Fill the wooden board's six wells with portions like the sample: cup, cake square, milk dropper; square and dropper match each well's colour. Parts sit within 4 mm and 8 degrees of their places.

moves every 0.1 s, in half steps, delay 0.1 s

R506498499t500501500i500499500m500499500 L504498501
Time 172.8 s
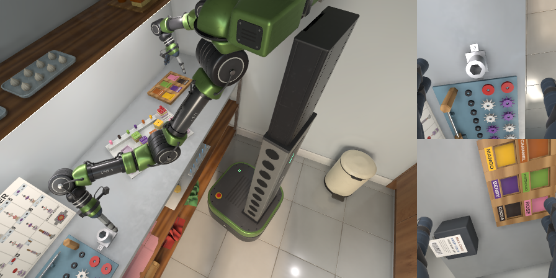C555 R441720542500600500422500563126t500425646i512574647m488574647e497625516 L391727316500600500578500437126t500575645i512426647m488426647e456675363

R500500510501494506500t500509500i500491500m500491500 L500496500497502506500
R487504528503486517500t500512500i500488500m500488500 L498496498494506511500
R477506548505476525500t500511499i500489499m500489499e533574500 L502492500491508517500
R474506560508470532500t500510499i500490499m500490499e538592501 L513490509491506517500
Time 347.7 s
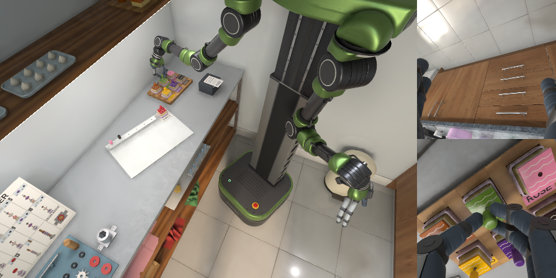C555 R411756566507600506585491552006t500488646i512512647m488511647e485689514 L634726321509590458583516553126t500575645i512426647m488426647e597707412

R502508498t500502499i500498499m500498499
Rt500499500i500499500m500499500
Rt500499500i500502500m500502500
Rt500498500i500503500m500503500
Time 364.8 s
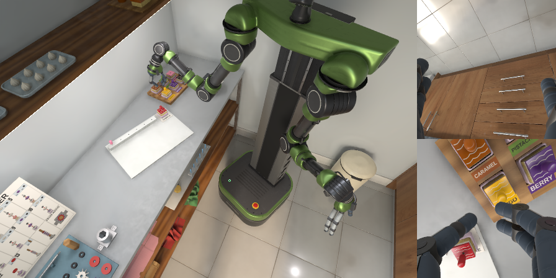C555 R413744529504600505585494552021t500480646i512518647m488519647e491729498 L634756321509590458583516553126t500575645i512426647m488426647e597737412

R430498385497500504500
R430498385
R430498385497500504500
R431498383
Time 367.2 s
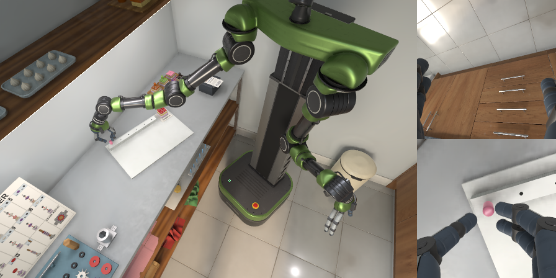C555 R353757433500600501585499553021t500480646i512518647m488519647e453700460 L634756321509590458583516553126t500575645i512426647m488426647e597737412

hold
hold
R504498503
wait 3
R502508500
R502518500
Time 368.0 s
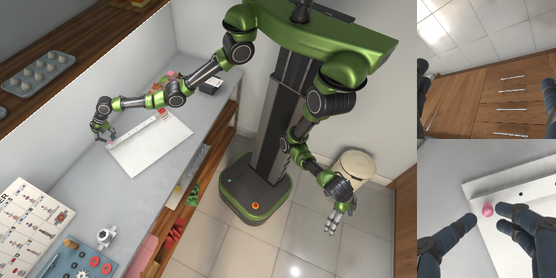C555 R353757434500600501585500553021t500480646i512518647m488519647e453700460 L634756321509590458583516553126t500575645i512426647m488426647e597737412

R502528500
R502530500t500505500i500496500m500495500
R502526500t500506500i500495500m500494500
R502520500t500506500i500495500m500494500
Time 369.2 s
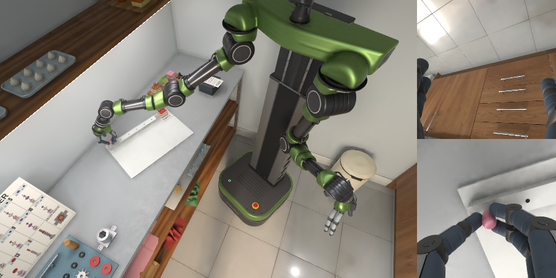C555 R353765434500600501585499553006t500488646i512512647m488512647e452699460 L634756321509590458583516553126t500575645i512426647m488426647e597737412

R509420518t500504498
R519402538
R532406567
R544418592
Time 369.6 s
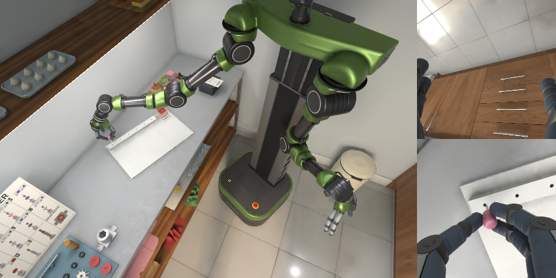C555 R354754436500600501585500553006t500488645i512512647m488512647e454702461 L634756321509590458583516553126t500575645i512426647m488426647e597737412

R552442612i500496499m500495498
R558458621t500505499m500494498
R560472625
R561480628
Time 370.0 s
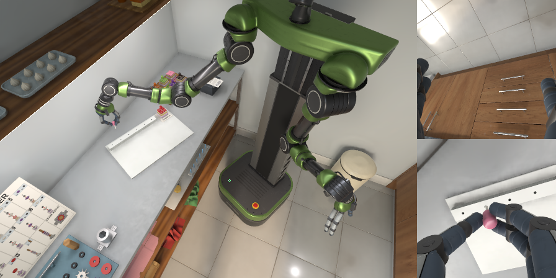C555 R362742453499600500585500553006t500488645i512512647m488512647e460710469 L634756321509590458583516553126t500575645i512426647m488426647e597737412

R559486629502500498500t500505498i500496498m500495498
R561492630
R559494627
R561498628t500504498i500497499
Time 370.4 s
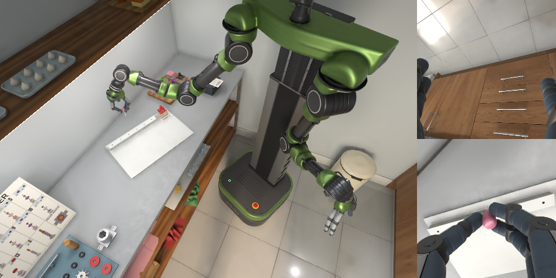C555 R372740475500600501585500553006t500488646i512511647m488511647e466717479 L634756321509590458583516553126t500575645i512426647m488426647e597737412

R561498628m500496498
R561498628502500500500
R561498628
R559496627t500504499
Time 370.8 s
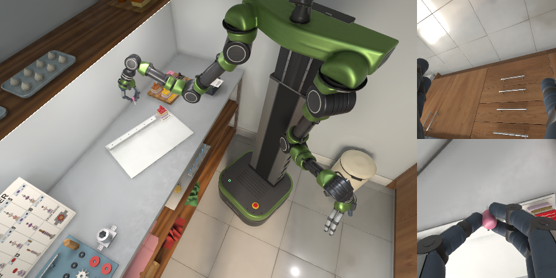C555 R382740497500600501585499553006t500488646i512512647m488511647e473721488 L634756321509590458583516553126t500575645i512426647m488426647e597737412

R559498627
R559498627502500498500
R561498628
R561496628
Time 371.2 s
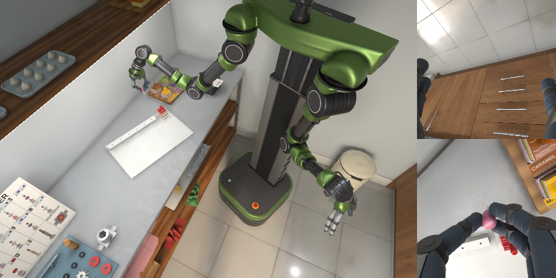C555 R392740519500600502585499553006t500488646i512512647m488511647e478722496 L634756321509590458583516553126t500575645i512426647m488426647e597737412

R561496628502500500500
R561498628
R562500626
R562500626
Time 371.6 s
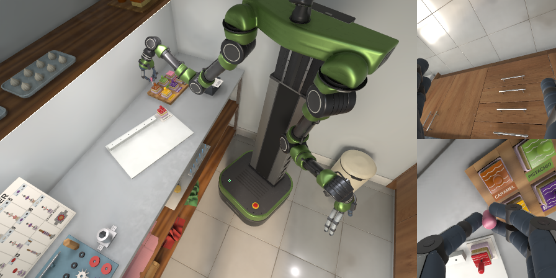C555 R401740541500600503585499553006t500488646i512512647m488511647e481721506 L634756321509590458583516553126t500575645i512426647m488426647e597737412

R560502625502500500500
R560506625
R558512621
R555516616
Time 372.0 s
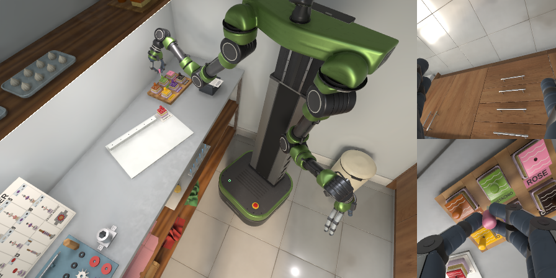C555 R411740562500600503585499553006t500488646i512512647m488511647e485718516 L634756321509590458583516553126t500575645i512426647m488426647e597737412

R548522599
R540528581
R527534552
R515532529
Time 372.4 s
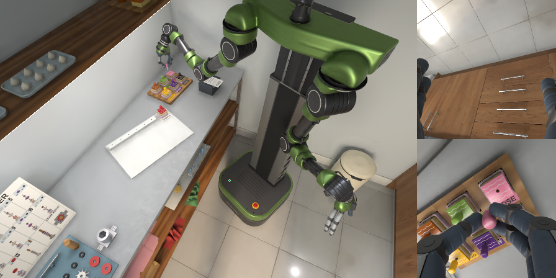C555 R420744580500600503585499553006t500488646i512512647m488511647e487714524 L634755321509590458583516553126t500575645i512426647m488426647e597737412

R508524512
hold
hold
hold
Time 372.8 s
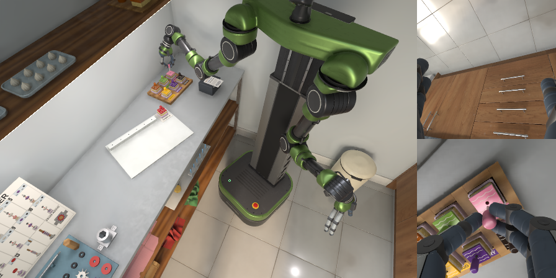C555 R422749584500600504585498553006t500488646i512512647m488511647e488714526 L634756321509590458583516553126t500575645i512426647m488426647e597737412

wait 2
R500498498
hold
R501498496
hold
R500498498
hold
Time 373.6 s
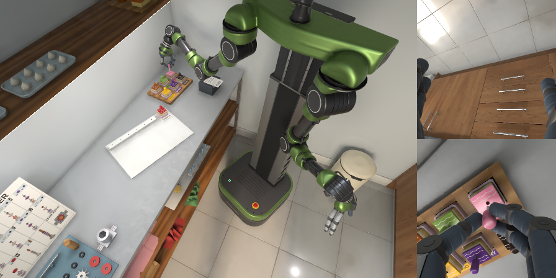C555 R422749584500600504585498553006t500488646i512512647m488511647e488714525 L634756321509590458583516553126t500575645i512426647m488426647e597737412

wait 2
R502502498504500501500
R502504498506500501500
R502508498
R502508498
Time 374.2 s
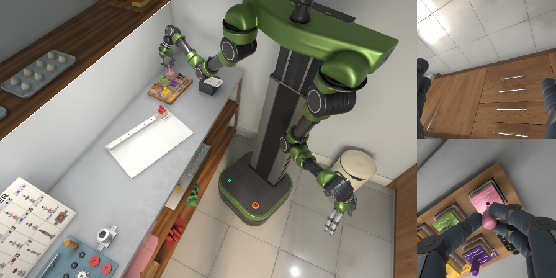C555 R421750584499600505585498553006t500488646i512512647m488511647e489715525 L634756321509590458583516553126t500575645i512426647m488426647e597737412

R502512498
R502512498
R502512498
R502510498
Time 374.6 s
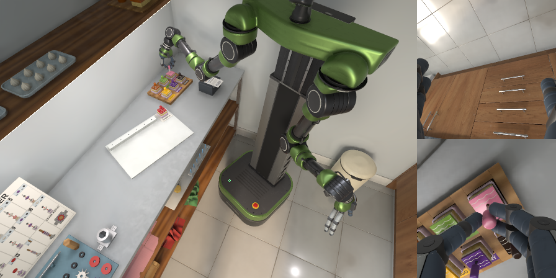C555 R421752584499600506585497553006t500488646i512512647m488511647e489715524 L634756321509590458583516553126t500575645i512426647m488426647e597737412

R502512498
R502510500
R502512500
R502510500
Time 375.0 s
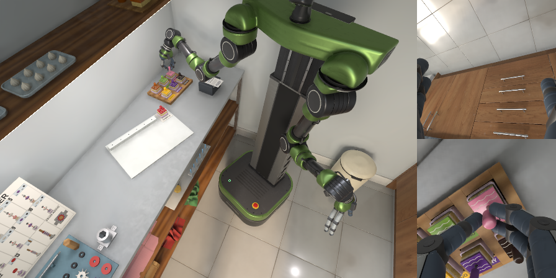C555 R421754584499600506585497552006t500488646i512512647m488511647e489716524 L634756321509590458583516553126t500575645i512426647m488426647e597737412

R502512498
R502510498m500497499
R504510499
R504508501i500498499
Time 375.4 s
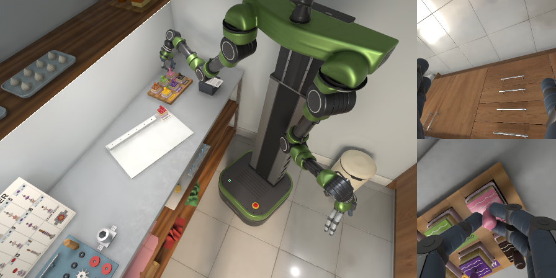C555 R422756584499600506585497553006t500488646i512512647m488512647e490716523 L634756321509590458583516553126t500575645i512426647m488426647e597737412

R504506501t500501500i500499500m500499500
Rt500499500i500501500m500501500
Rt500498500i500502500m500502500
Rt500496500i500504500m500503500
